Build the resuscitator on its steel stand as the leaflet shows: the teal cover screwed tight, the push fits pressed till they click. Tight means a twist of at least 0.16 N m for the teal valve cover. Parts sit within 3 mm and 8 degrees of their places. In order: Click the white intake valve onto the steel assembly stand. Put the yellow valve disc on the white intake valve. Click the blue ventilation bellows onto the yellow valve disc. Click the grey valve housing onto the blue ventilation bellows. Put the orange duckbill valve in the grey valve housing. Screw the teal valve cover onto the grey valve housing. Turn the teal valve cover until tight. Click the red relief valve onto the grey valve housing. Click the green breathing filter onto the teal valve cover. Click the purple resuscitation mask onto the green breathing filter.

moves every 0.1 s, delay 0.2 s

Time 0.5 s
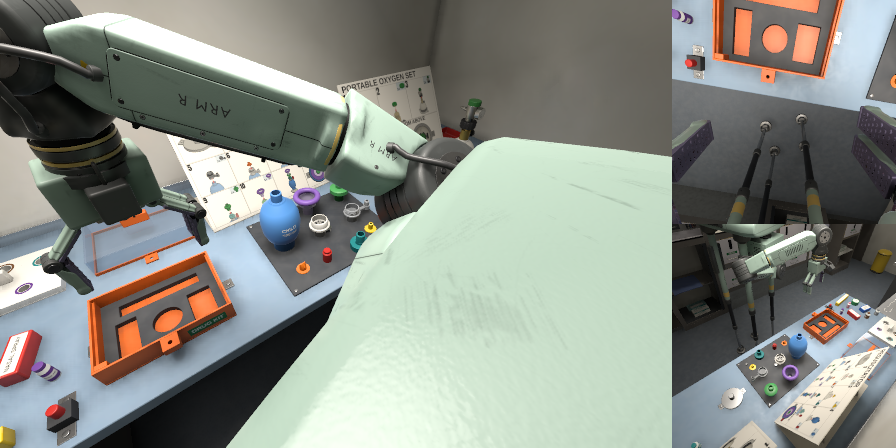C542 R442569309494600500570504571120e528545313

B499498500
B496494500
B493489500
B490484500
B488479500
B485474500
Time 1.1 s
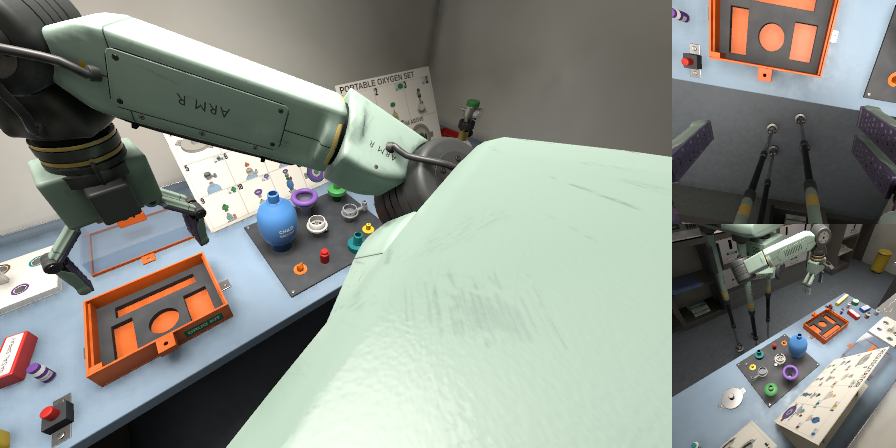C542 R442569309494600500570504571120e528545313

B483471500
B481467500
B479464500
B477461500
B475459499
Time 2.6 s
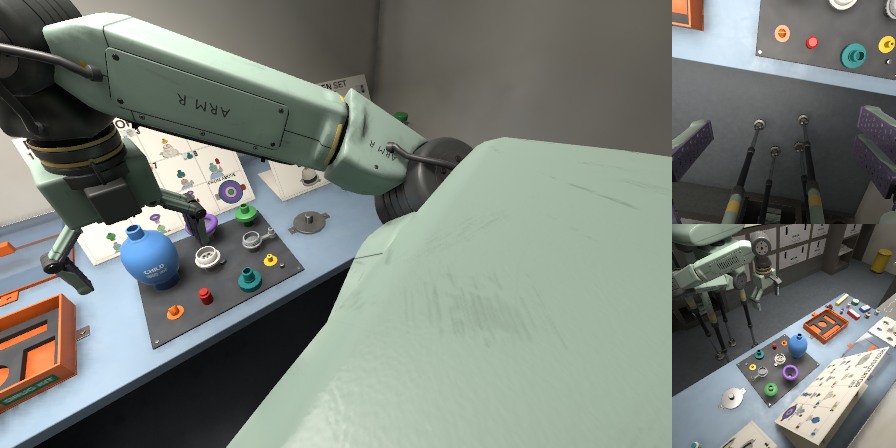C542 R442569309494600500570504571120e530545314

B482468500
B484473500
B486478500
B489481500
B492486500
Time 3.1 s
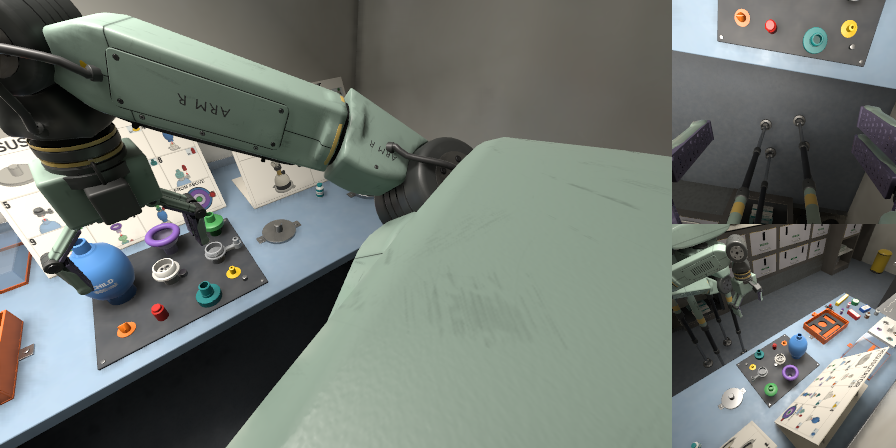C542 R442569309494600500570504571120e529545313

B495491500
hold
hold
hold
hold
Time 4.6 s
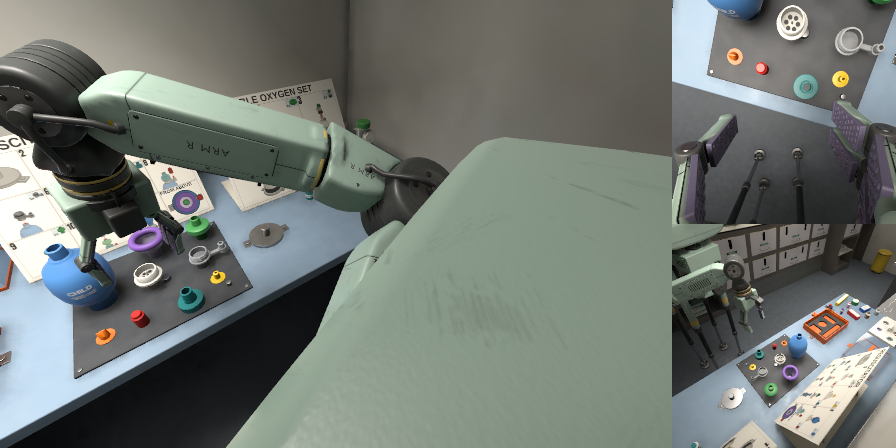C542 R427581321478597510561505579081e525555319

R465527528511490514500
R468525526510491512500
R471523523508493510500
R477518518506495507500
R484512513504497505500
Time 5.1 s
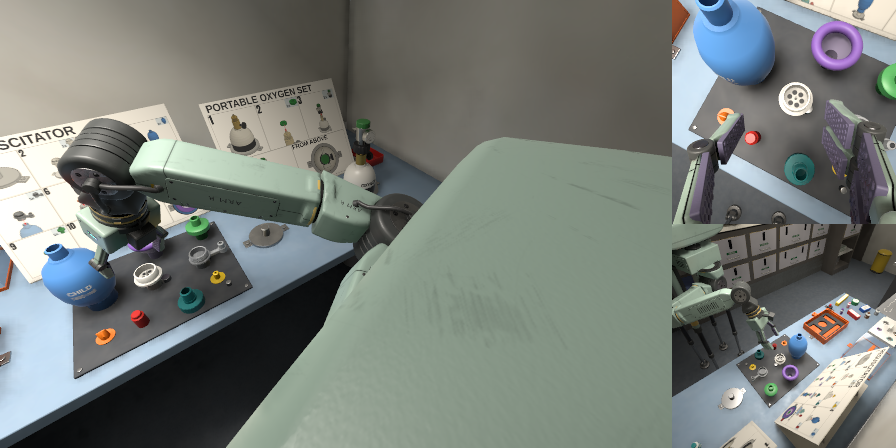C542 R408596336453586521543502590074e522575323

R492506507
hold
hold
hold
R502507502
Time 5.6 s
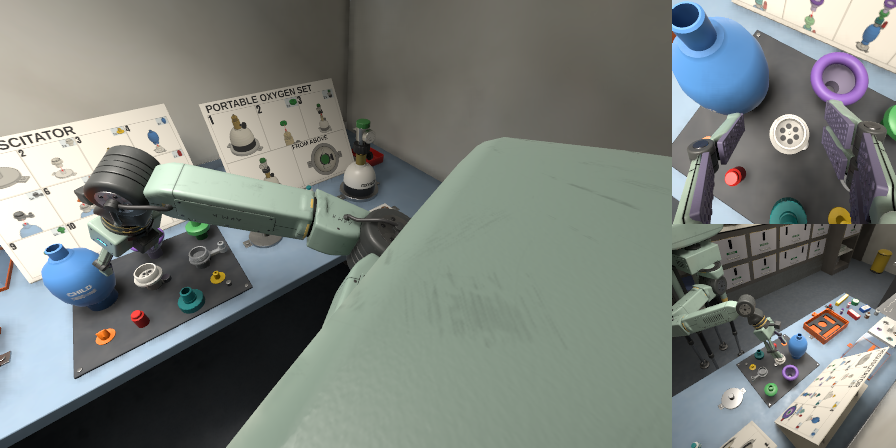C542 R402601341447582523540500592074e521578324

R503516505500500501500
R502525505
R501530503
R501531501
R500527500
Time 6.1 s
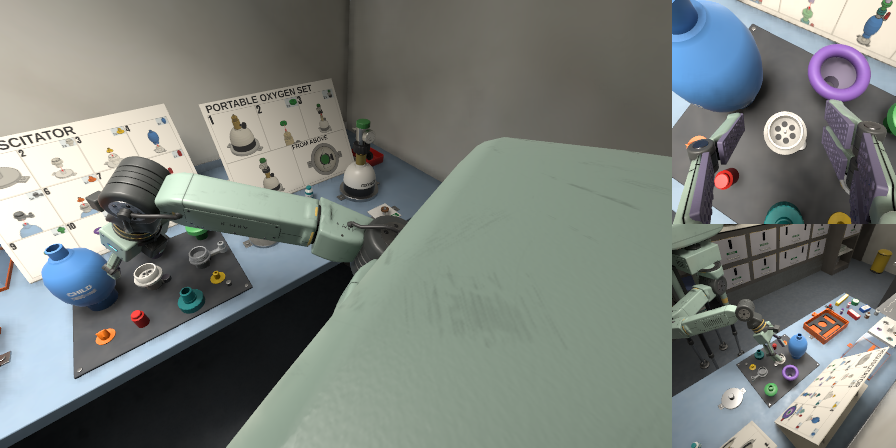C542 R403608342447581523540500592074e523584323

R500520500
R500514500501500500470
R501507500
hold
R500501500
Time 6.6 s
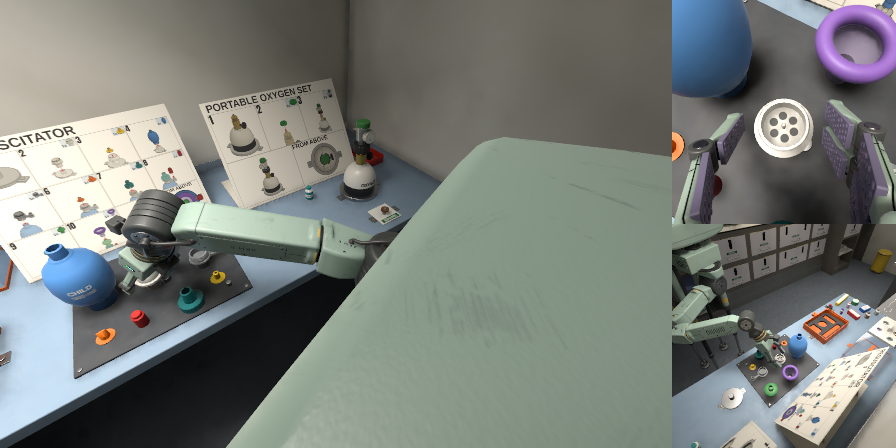C542 R403619342446581523540500592071e524589322

hold
hold
hold
hold
R500492500
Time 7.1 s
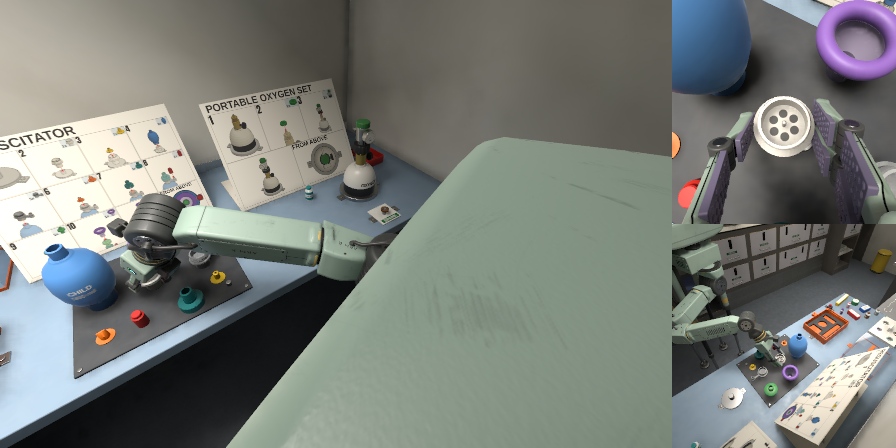C542 R403620342447581524540500592052e524589322

R501482501499501500500
R507473505499503500500
R514469511500506500500
R525471519501510500500
R533474525501513500500
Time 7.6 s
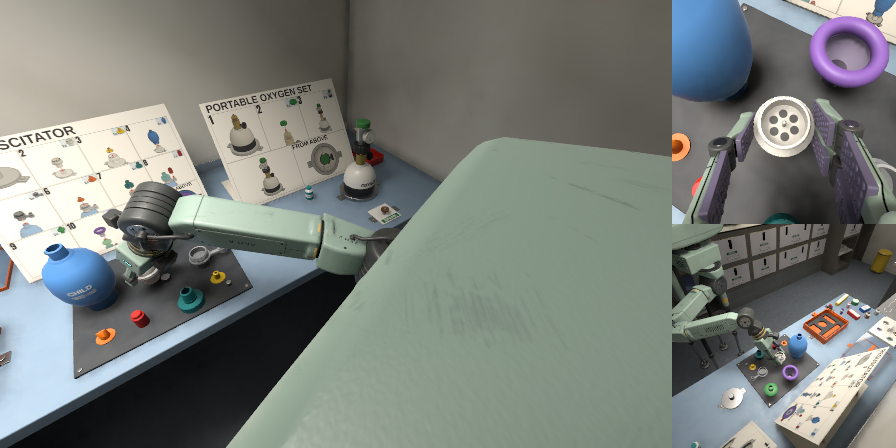C542 R405612344447581524542500591052e525584322

R540480530500515500500
R541485531500516500500
R540493530500516500500
R539499529501517500500
R541506530501518499500
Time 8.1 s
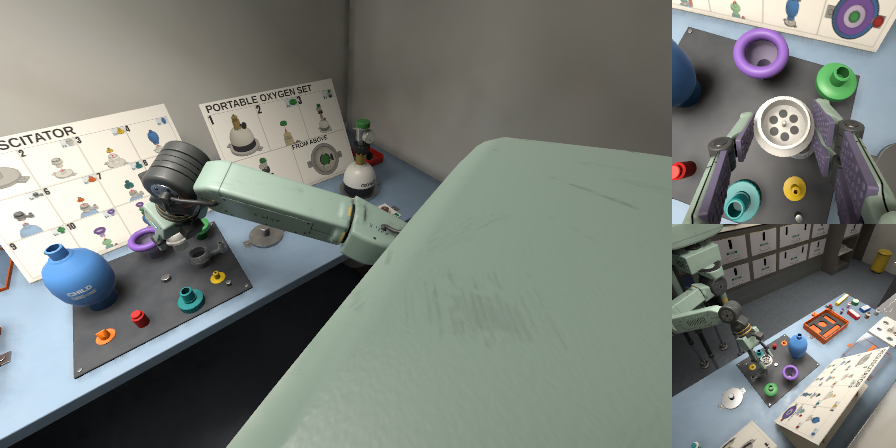C542 R423601358455581537563500577052e536579316

R541511530500517499500
R540513530500516500500
R540515530501515500500e514513489
R534513525501511500500e512510490
R529511521500508500500e509507492
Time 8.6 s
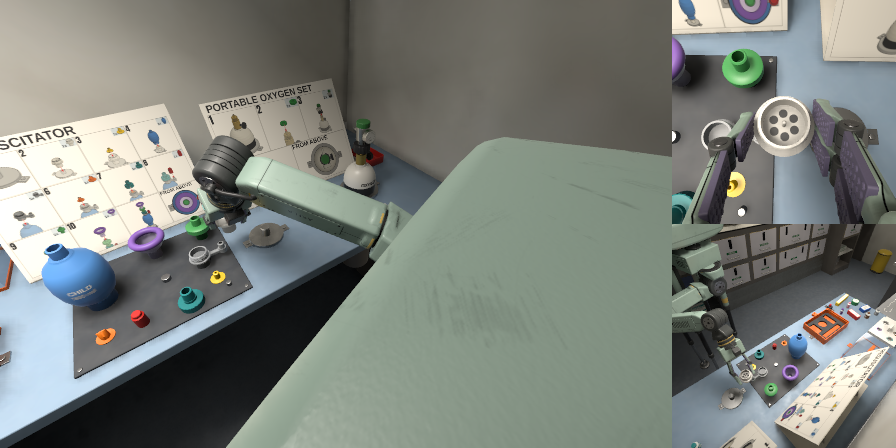C542 R444605373468581549583500555052e545582310

R522507515500506500500
R515507510500504499500
R507503506
hold
hold
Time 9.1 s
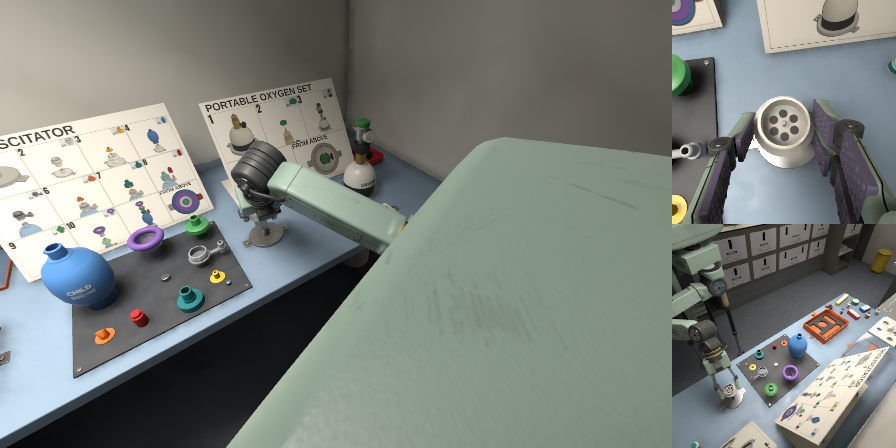C542 R456609382474581553589499545052e548583307

hold
hold
R501504499500500501500
R501509498
R501511499
R500510499
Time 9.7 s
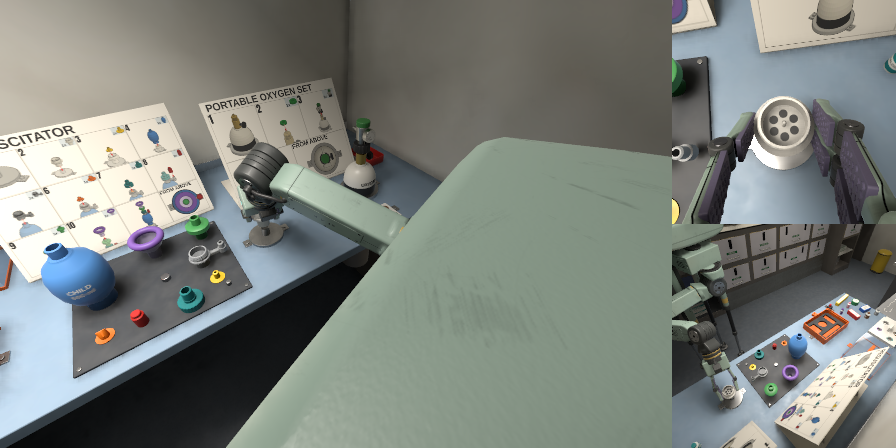C542 R456611382474581553590499545052e548584307

R500511500
R500512500
R500508500
hold
hold
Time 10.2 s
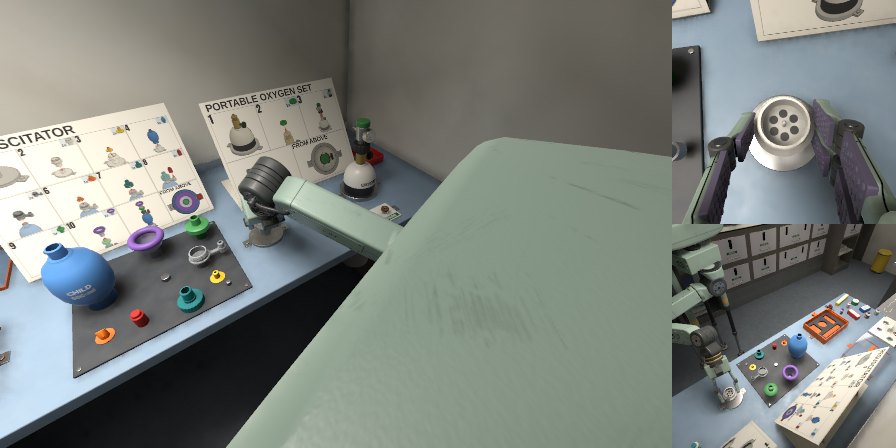C542 R456616382474581553589500545052e549588306

R500506501
R500511501
R499514502
R499514502
R499515502
hold
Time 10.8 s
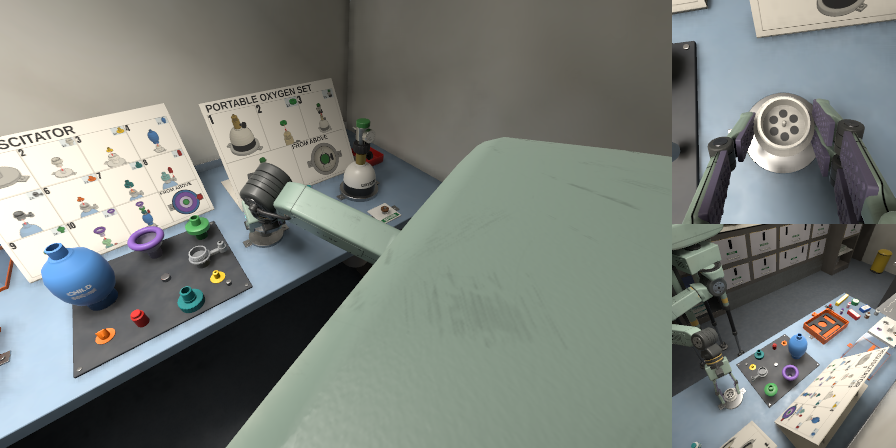C542 R456619383474580554589499545052e549590306

R499510501
R500506501
R500502500
R500498500
R500497499
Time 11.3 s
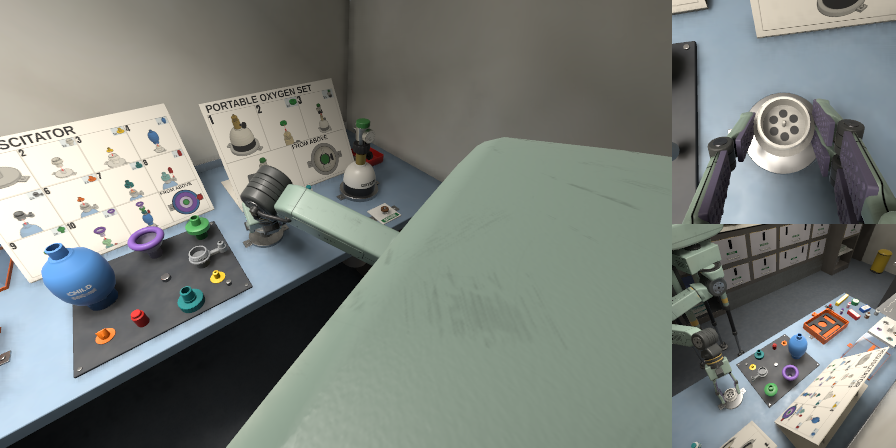C542 R456619382473580554589499545052e550590306

hold
hold
R500498500500500500518
R501498499
R503494495
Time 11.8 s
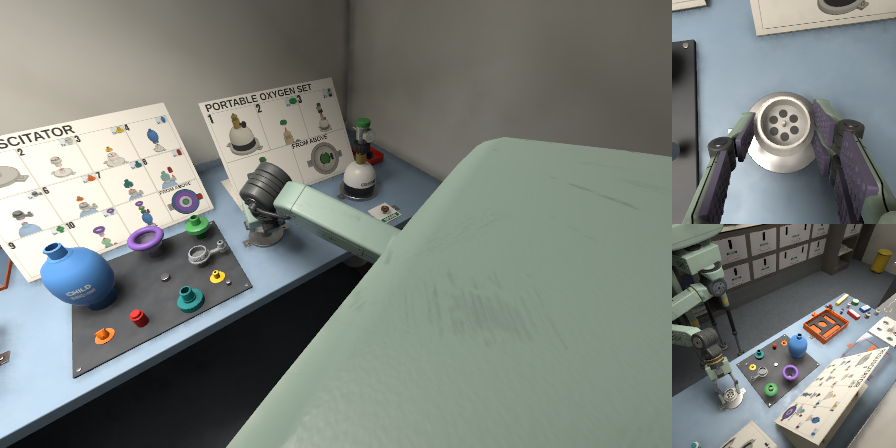C542 R456619382474581553589499545052e549589306

R504488490499500500469
R502479482496499498500
R498475476492498495500
R488478472488497493500
R479485470484495491500
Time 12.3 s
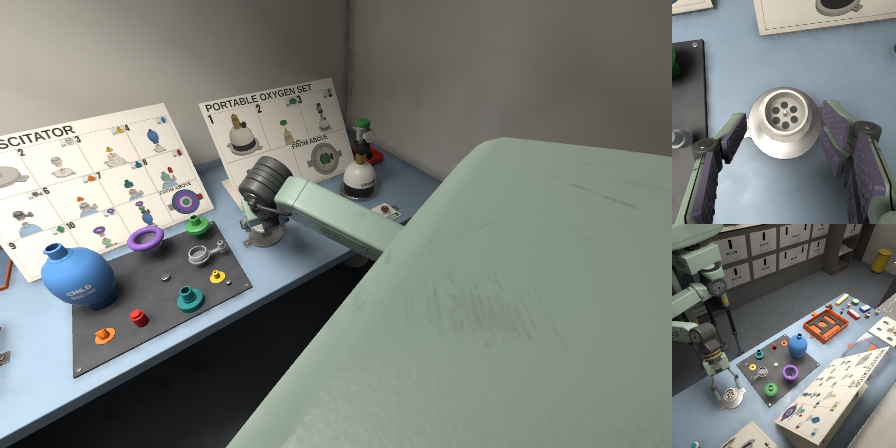C542 R457612377475583550589499546064e550583306

R473494468483495490500
R472501468483495490500
R474506470483495490500
R477507474483495490500
R480509476485495491500
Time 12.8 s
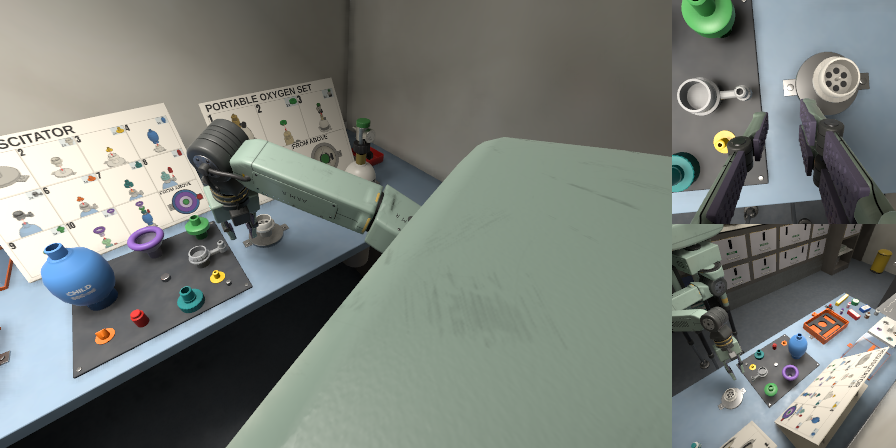C542 R446607361487596524585499553028e535571317

R480509476488496493500e472492513
R483508480491497495500e481486507
R487507485494498497500e484487505
R493504492497499498500
hold
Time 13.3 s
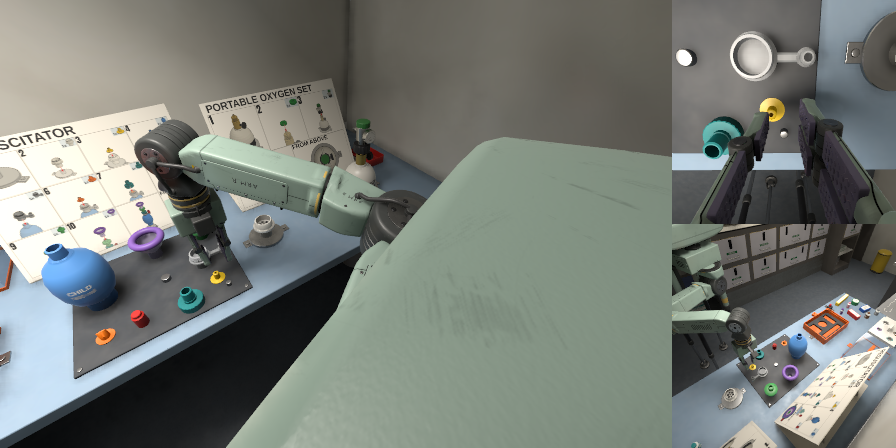C542 R437611350498600503581499559028e523567322

hold
R500500500
R500502500
R500509499
R501517499499500500500
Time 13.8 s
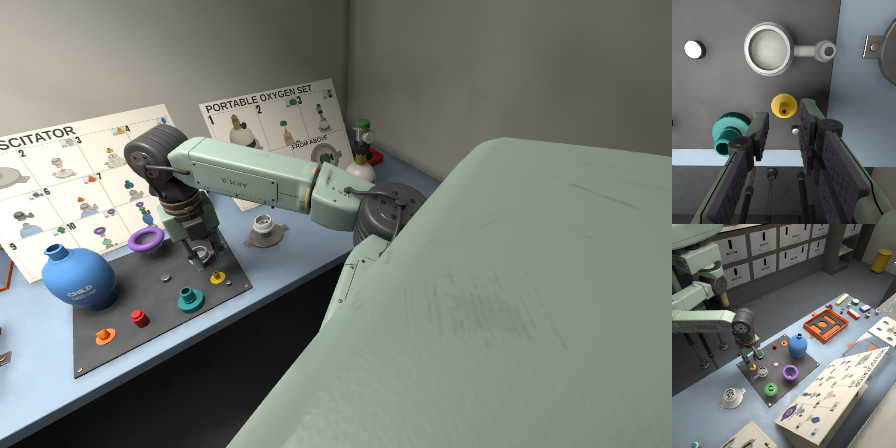C542 R435613347500600501580500559028e521566323

R501519499
R501515499500500501478
R500509499
R500504500500500500500
hold
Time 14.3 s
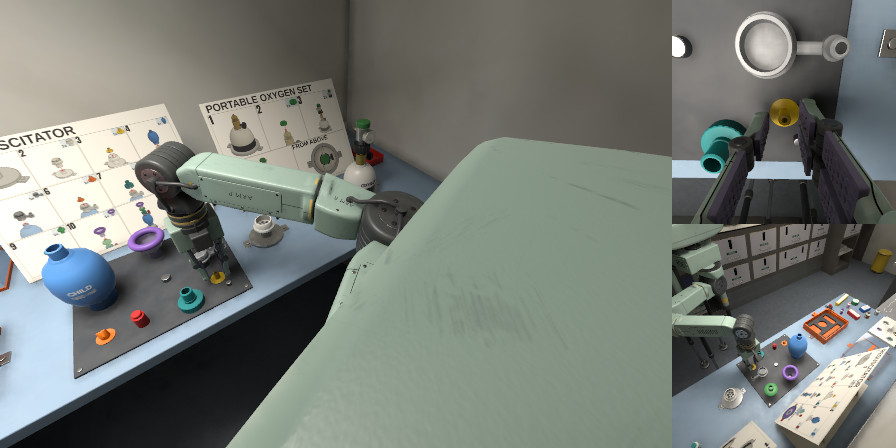C542 R436620347499600500580500559026e522569323

hold
hold
hold
hold
R500492500
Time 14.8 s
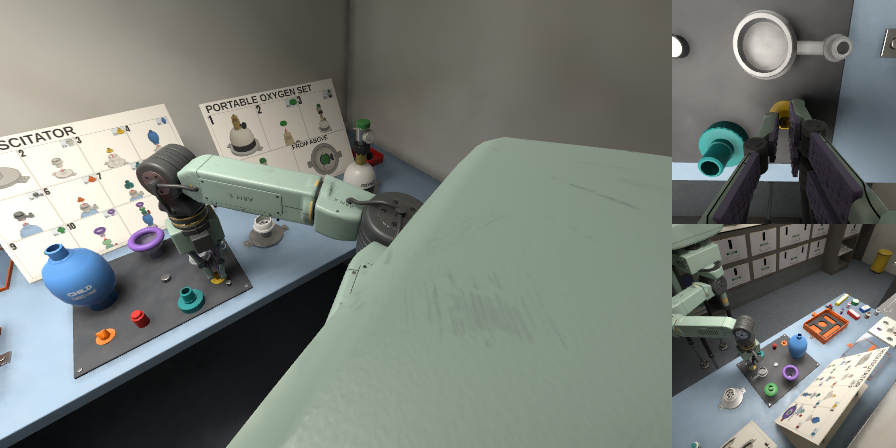C542 R436620347500600500580500559009e522570323

R501482501500501500500
R503473506500504500500
R508470513500507500500
R514472525500512500500
R520477535500515500500e503482495
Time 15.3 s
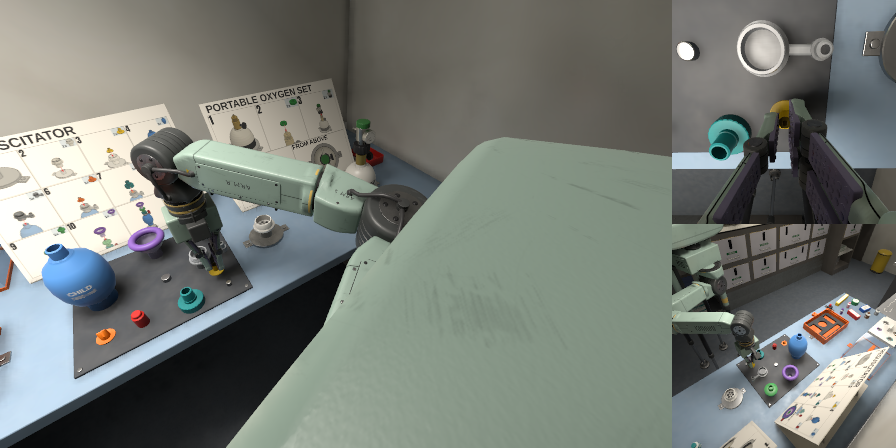C542 R436612349500600500583500556009e522566322

R522485539500516500500e502479494
R522491539500516500500e500484496
R522496539501517500500
R521500537501517500500
R519503534501514500500
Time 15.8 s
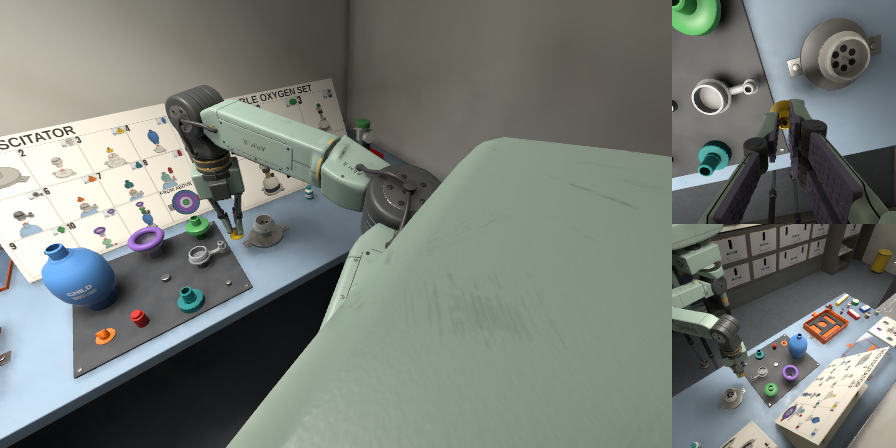C542 R447603367499600499595501533009e523557320

R517503530501511500500
R513503523500507500500
R509502516500505499500
R504501508
hold
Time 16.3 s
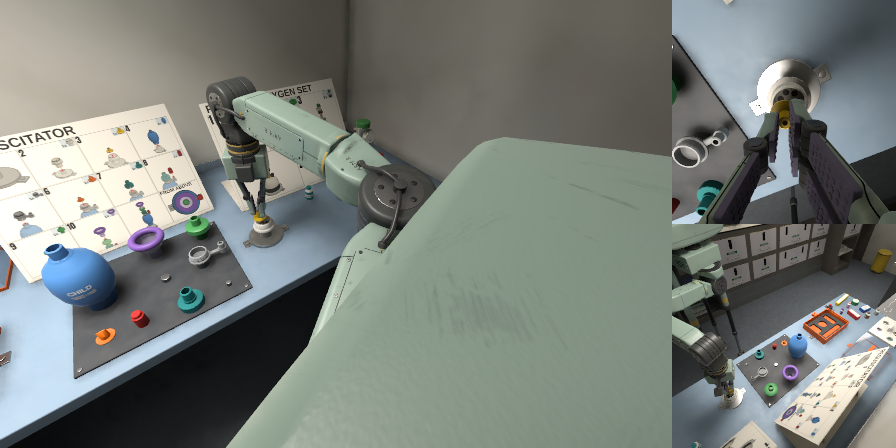C542 R455604382499600499599501512009e521558321

R500500500501500500500
hold
R500501500
R500505500
R500509499
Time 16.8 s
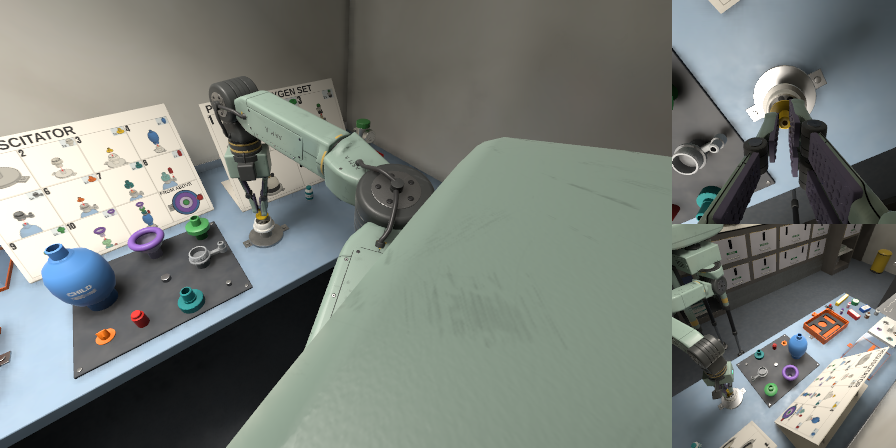C542 R456604383500600500599500511009e520558321

R500510499
R500509499
R500508500
R500508500
R500507500
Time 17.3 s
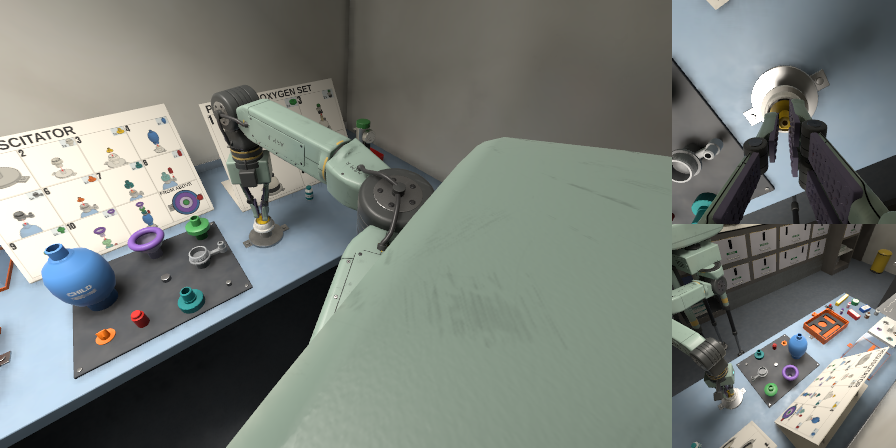C542 R456609383500600500599500511009e521560321

R500506500
R500504500
hold
hold
R500500500500500500509
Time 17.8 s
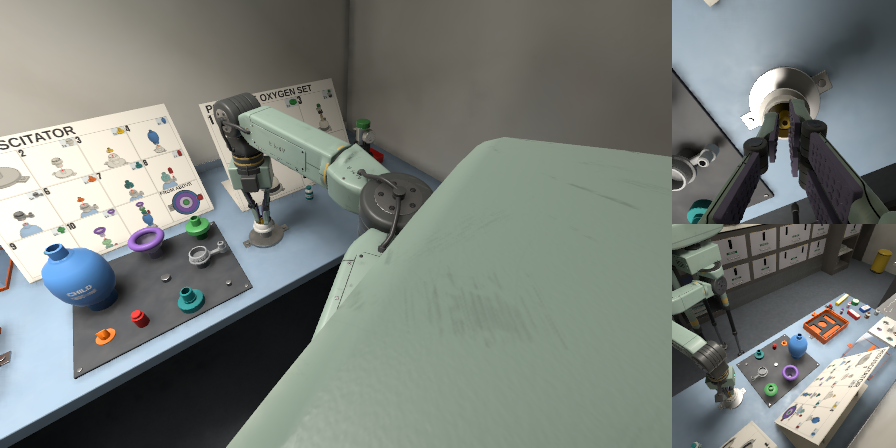C542 R456611383500600500599500511009e522561322

hold
hold
hold
R500497500
R500489500
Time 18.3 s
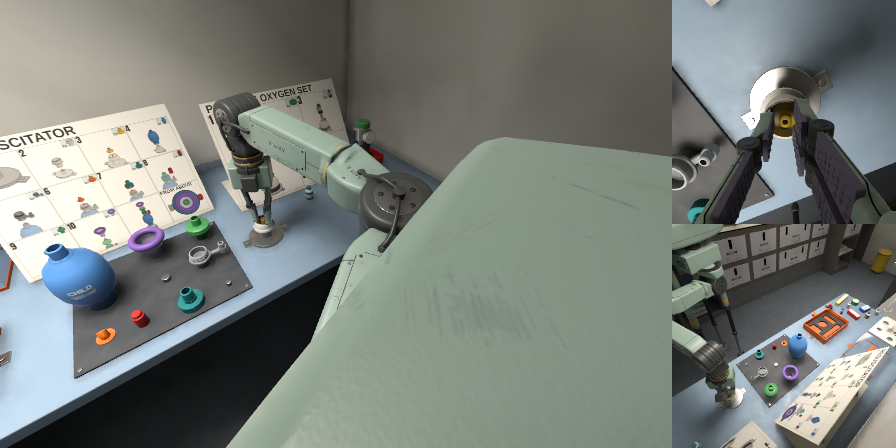C542 R456611383500600500599500511018e522561322

R494480497502498501540
R485475491504496502540
R474475483506495502540
R465477477507494503540
R460480474508493503540
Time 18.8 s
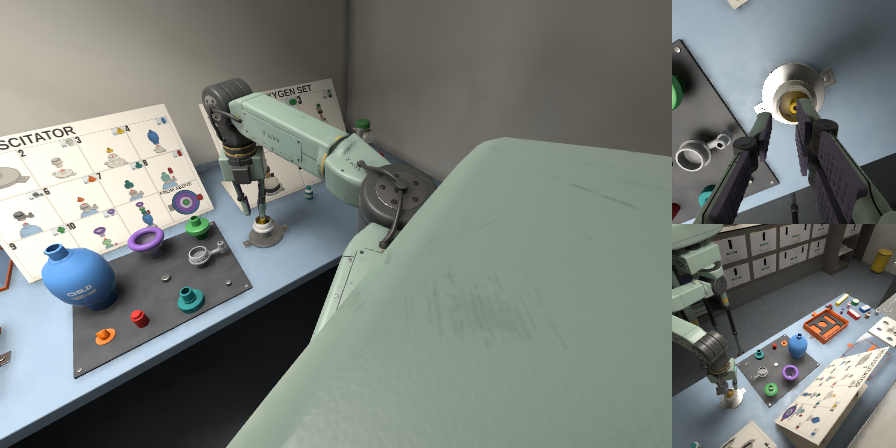C542 R450602380498600505599502515030e521556320

R458481473509492504540
R458482473509491504540
R458482473509491504540
R458482473510491504540
R457481473510491504540e486492502
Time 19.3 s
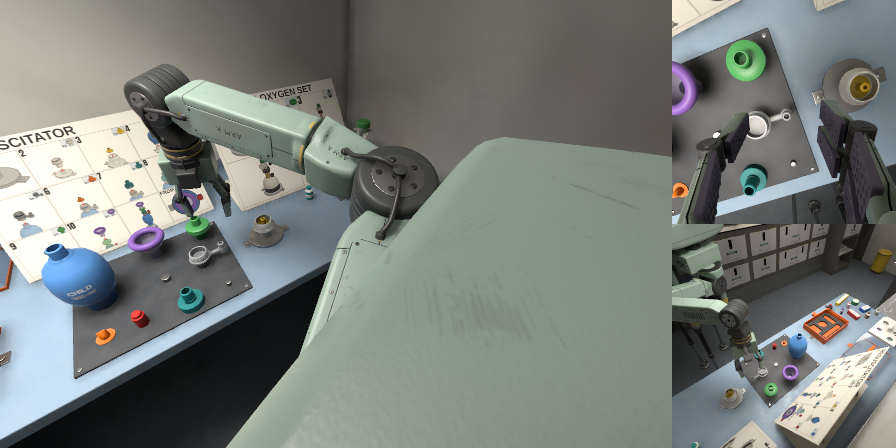C542 R429592365490597521595504530074e518550320

R458482473510491504537
R457482473510491505500e481499505
R458485473510491505500e478506508
R457489472510491504500e476503507
R456494472510492504500
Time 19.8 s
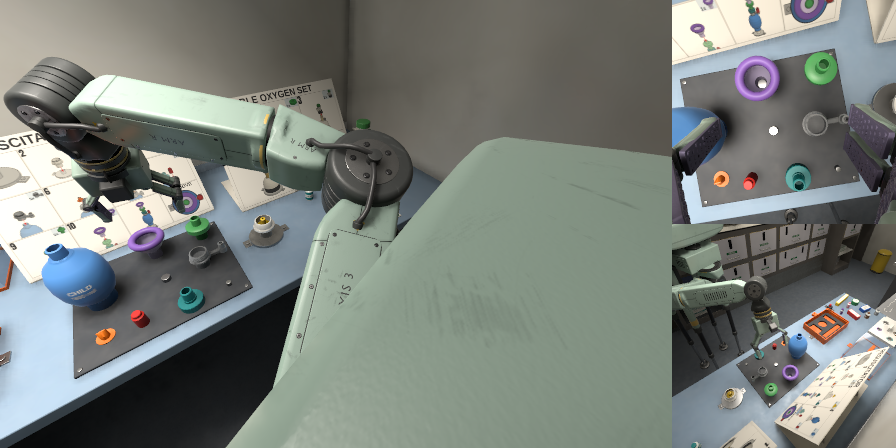C542 R409583352479592534590504544113e511547321

R456501472510492504500
R459506473508493504500
R465509477506494503500e473511507
R473510482504496502500e476518508
R481509488503497502500e483513505
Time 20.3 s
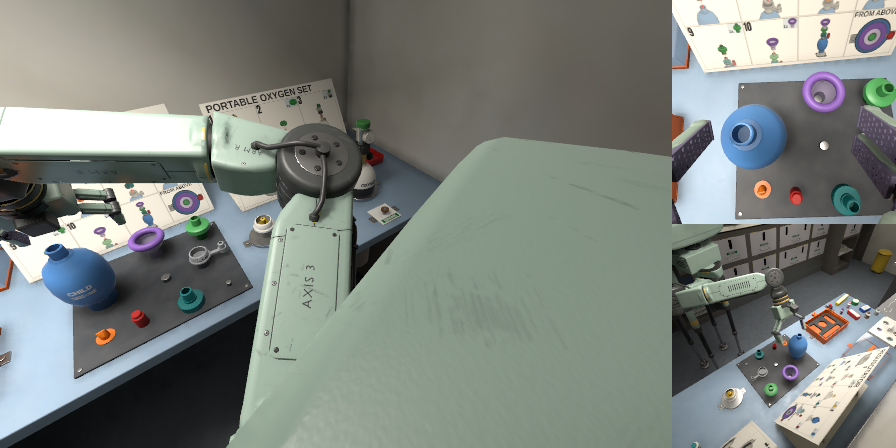C542 R385583337467583546582501557120e493548324

R489506492e490505502
R495502496
R499501499
hold
hold
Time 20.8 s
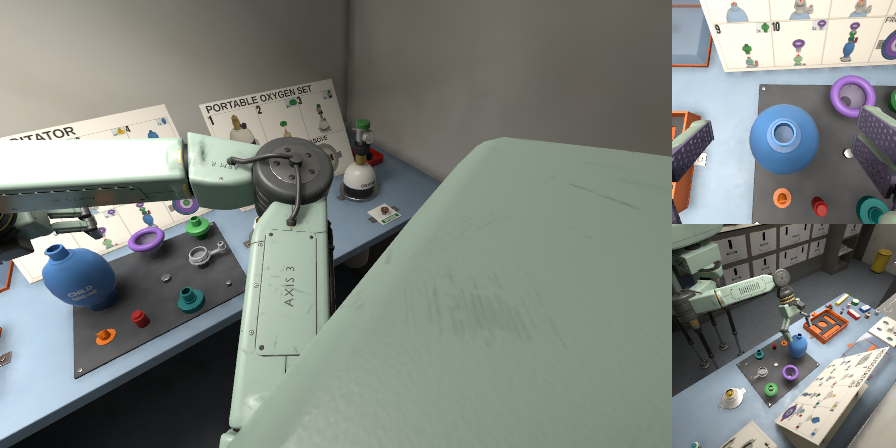C542 R380586333465581547580500560120e488551325

R500509500
R500520500
R500531500
R500537500
R500538500
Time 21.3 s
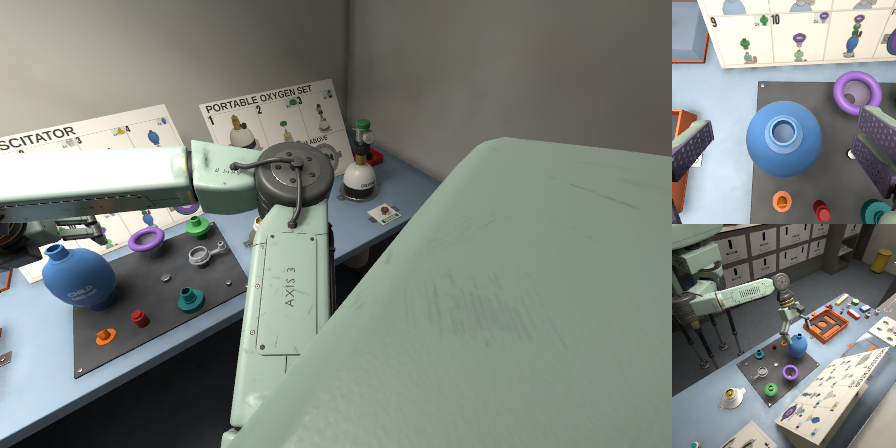C542 R380593333465581547580501560120e489554326

R500534500
R500525499
R500517499500500500464
R500509500
R500504500
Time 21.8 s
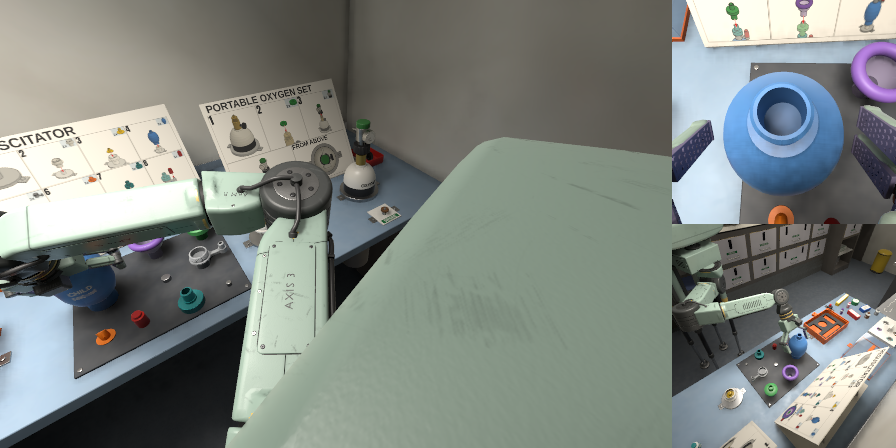C542 R380608333465581547580501560120e489561328

hold
hold
hold
hold
hold
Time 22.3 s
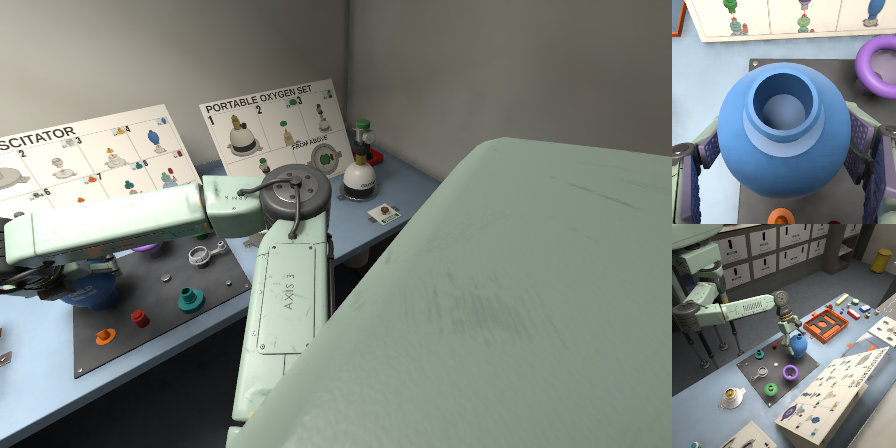C542 R380610333465581547580501559092e489562328

hold
R500490500
R502480502
R512473509
R524473517499500499500
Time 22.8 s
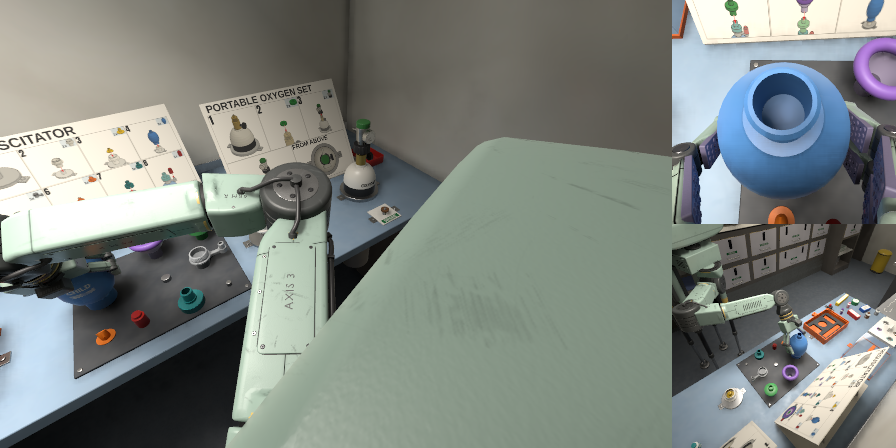C542 R380606333465581547580501560092e489560328

R536479525498500499500
R542487530498500499500
R546490533498500499500
R546491533498500498500
R547491533498500498500
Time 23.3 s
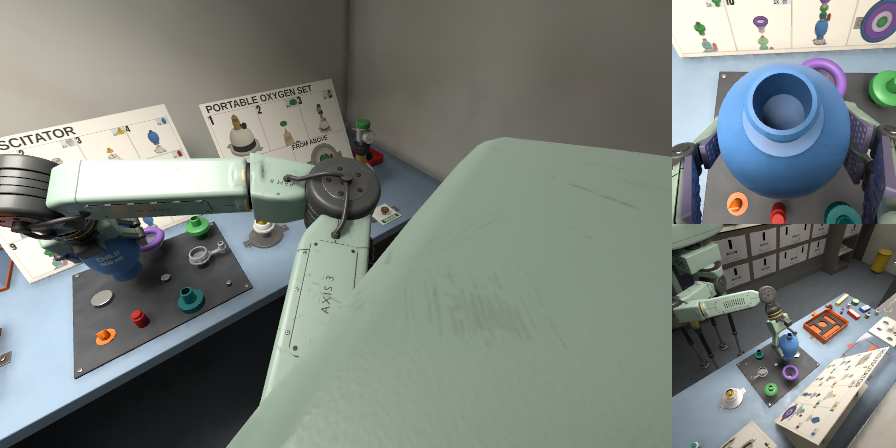C542 R398596346466583544580501560092e508559325

R547492533498500498500
R546492533498501498500
R547492533498501498500
R547493533498500499500
R548495534498500499500
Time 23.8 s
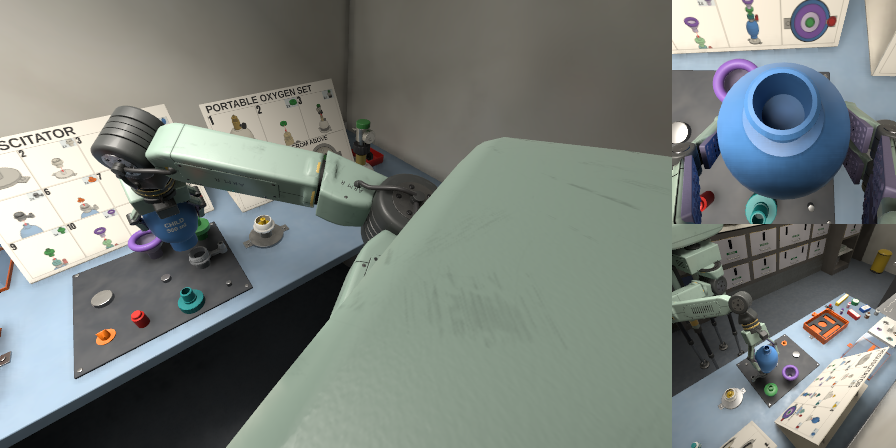C542 R420593362468585542580501560092e524561320

R548499534498500498500
R545502531498501498500
R541505528498501499500
R535506524
R526506518499500499500
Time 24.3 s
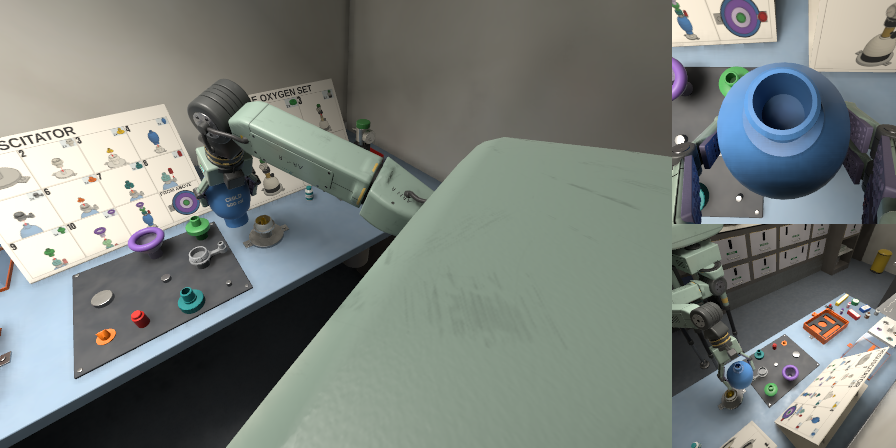C542 R446592380470588538580502560092e539566314

R517504512
R509502506
hold
R500500500
hold
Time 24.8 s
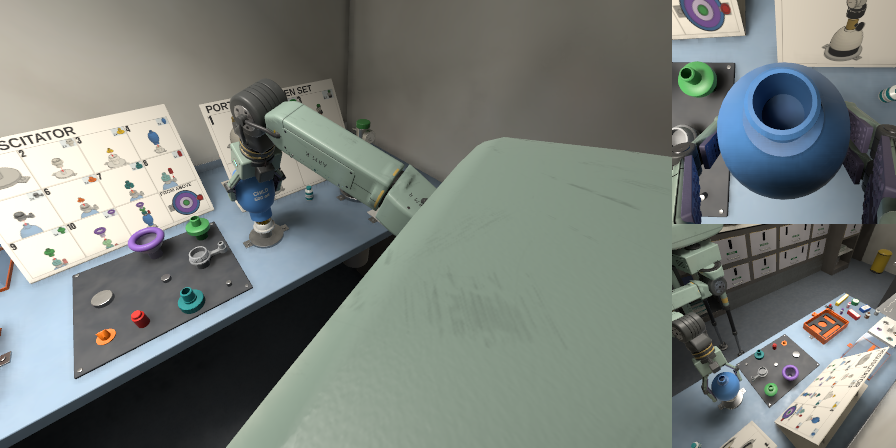C542 R454594386471588537580502560092e541568312

hold
hold
R500503500
R500507500
R500508500
R500507500
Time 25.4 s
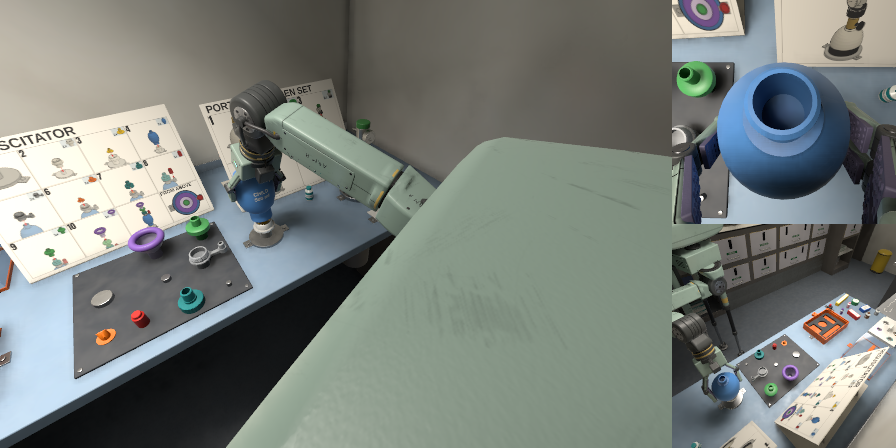C542 R454595386471588537580502560092e541568312

R502504498
R503502496501500500500
R504501495503500501500
R503502496505500503500
R504503496506500504500
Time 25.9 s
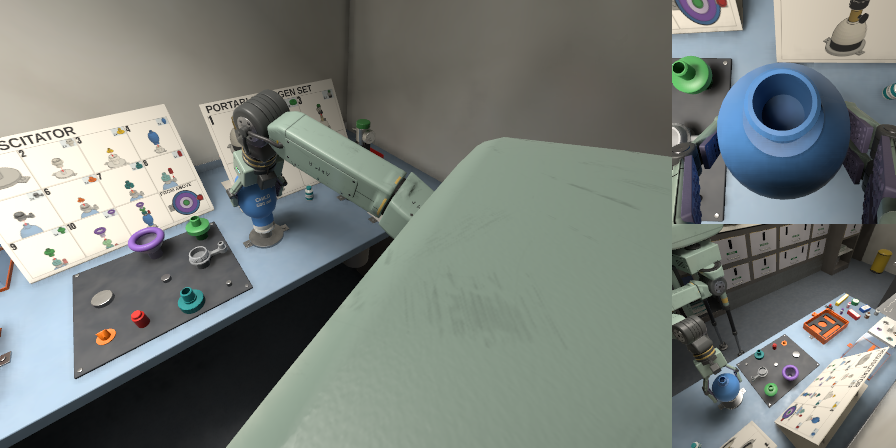C542 R454598385471588538580501560092e543570311

R503504496506500505500
R502505497505500504500
R501505499503500502500
R500503500
hold
